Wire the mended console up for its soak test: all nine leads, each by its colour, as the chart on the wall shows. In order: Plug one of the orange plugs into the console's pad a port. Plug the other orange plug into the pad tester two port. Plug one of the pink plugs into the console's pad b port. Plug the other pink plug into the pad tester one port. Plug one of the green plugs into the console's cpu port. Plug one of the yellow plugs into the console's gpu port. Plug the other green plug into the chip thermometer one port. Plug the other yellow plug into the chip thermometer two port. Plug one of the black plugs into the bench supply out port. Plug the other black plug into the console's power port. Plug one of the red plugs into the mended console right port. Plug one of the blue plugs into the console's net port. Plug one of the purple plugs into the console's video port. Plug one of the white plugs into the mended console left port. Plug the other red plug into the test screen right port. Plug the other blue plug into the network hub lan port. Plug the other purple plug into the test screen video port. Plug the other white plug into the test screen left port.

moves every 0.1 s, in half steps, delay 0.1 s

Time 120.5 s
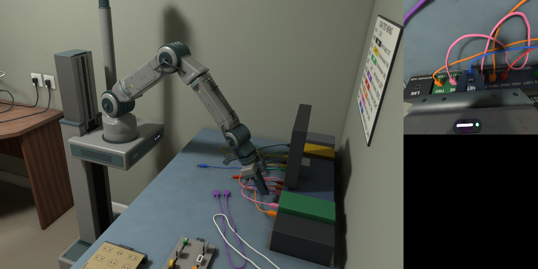C525 R556669482547587482536500593015e472561527

hold
R498500500
hold
R502500499
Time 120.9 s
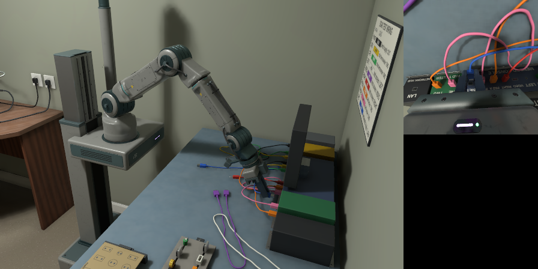C525 R556669482547586482536500593015e472561527

R510498492502496500500
R520496484502492500500
R520498484
R517498490
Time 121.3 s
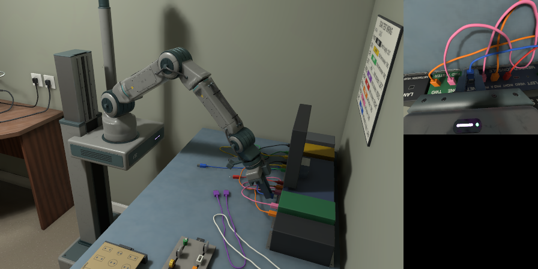C525 R560669479547587485533499594015e473564525

R516500493500500500500
R518500494
R518500494
R520500492500500498500
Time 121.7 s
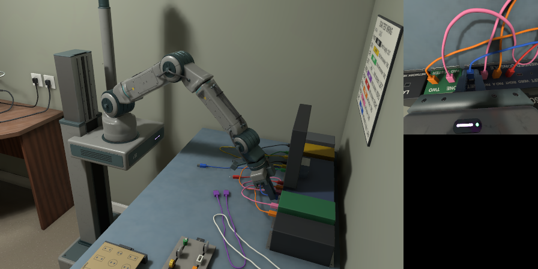C525 R563669478547587485533499594015e475567525

R522502493499500496500
R523502491
hold
hold
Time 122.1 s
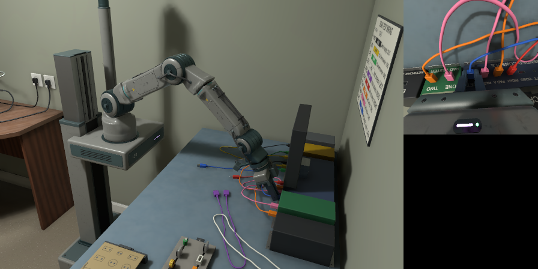C525 R565669477547587485533498594015e476568525

R504500499
R498500501500500500500
R495500503
hold
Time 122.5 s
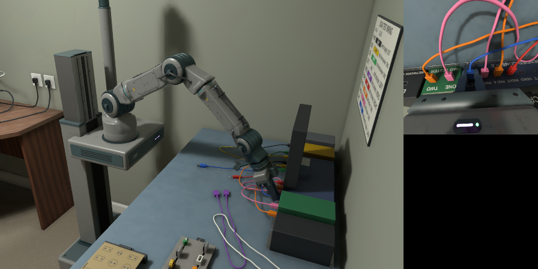C525 R565669477547587485533498594015e476568525

hold
R495500503500500502510
R495500503500500502507
hold
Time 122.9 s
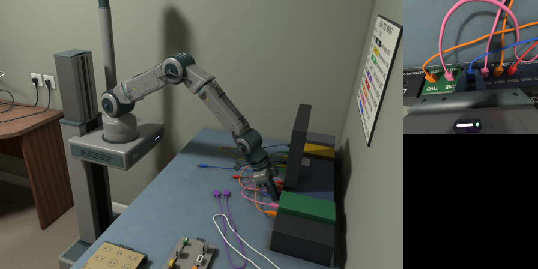C525 R564669478547587485533499594025e476568525

hold
R498496500
R489476504
R475454511500496500500
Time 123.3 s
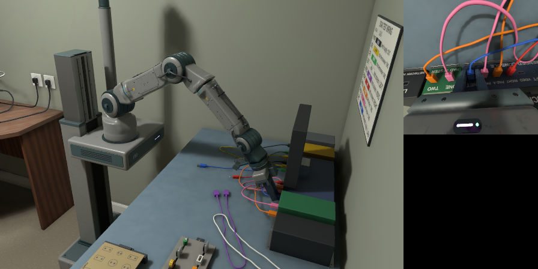C525 R563667478547587485533499594022e475566526

R461438518500482498500
R450440521500464498500
R452460520500448500500
R461482518500438500503
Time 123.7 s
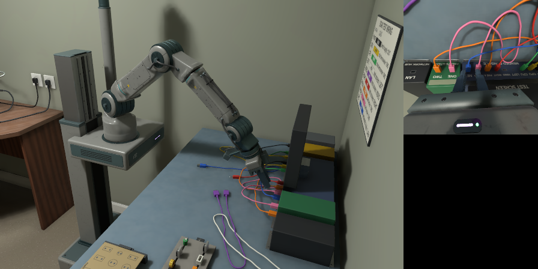C525 R554656482549587496511499599022e462556521

R467496517500434498500
R468500515500434498500
R465500517500434498500
R465500517499432498500
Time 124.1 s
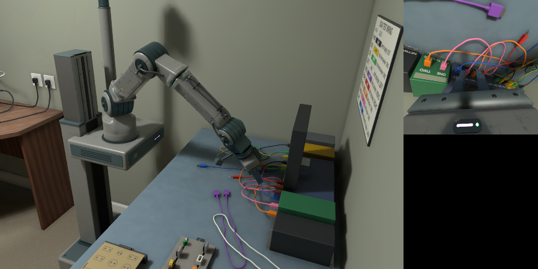C525 R547656486546587519463499593025e453559509

R464502514499434498500
R464502514500434500503
R462502514500434500500
R462502514500434498500
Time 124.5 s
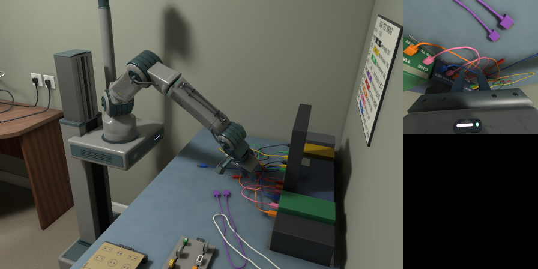C525 R539657489532587538424500564028e450565502

R460502511500436498500
R460506511500436500500
R454522514500440500500
R449538517500450500500
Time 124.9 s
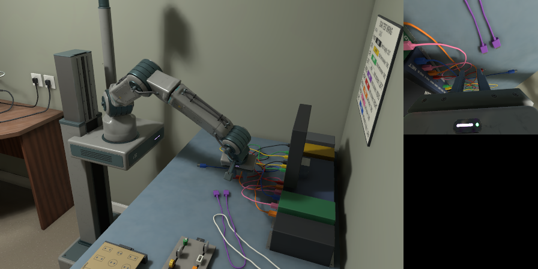C525 R530659492511587548403500523028e451571499

R454546514500468500500
R465542510500484500500
R480526506
R493510503
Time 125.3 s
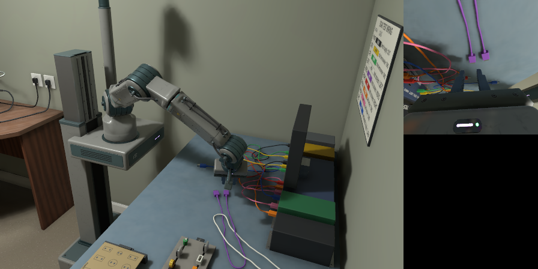C525 R522667494504587550400500507028e450573497

hold
hold
R500524498498498500500
R499548498498496500500
R499556498498496500500
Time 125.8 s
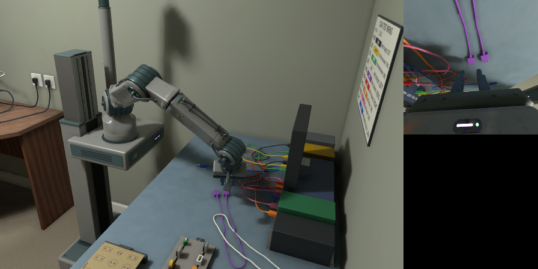C525 R522669494504587549400500507028e450574496

R500546498
R500526500
R500510500500500500472
hold
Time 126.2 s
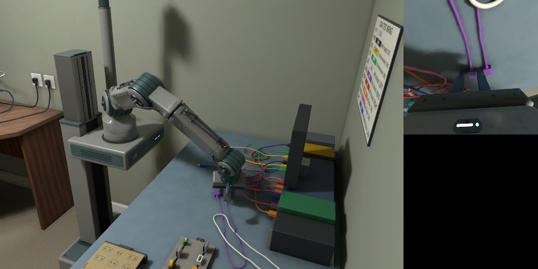C525 R522678494503587549400500505028e452580495

hold
hold
R500494500
R500472498500502500500
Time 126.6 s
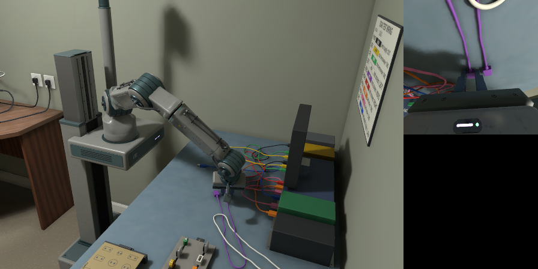C525 R522678494503587549400500505019e452580495

R505444497500506500500
R519420507500524500500
R534412520502544500500
R545434529502558500500
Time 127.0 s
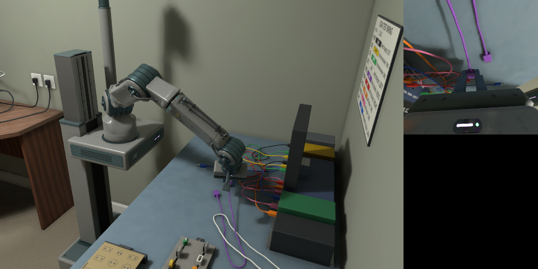C525 R526663495511587547403500522019e449569499

R550462532502566500500
R554484533502568500500
R552494531501568502500
R551500528500568502500e519458550
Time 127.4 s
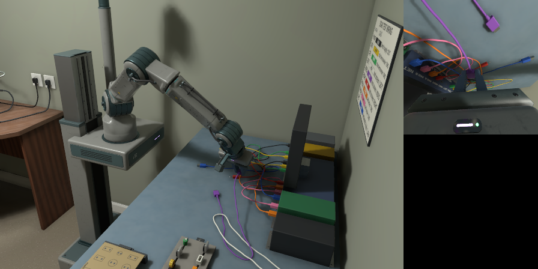C525 R537658502532587537425500566019e449560506

R551500528500568500500
R549498528500568500500
R547500527500568500500
R547500527500568502500
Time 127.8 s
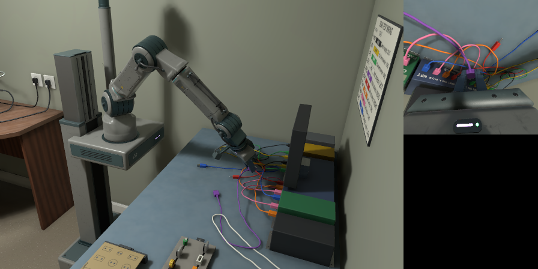C525 R548658507547587517466500594019e455552518

R547502527500568502500
R547504527500568502500
R546510523500566502500
R554526515498556501500
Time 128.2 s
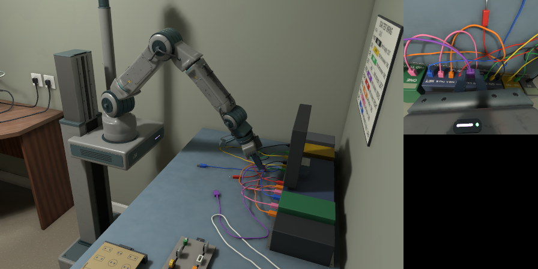C525 R556658512549587496509499600019e464549534

R559544504498544500500
R552552496498526500500
R539546493500512500500
R520528494
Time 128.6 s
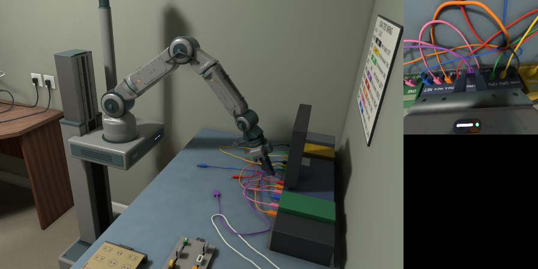C525 R569667512547587482536500593019e482559552

hold
hold
hold
hold
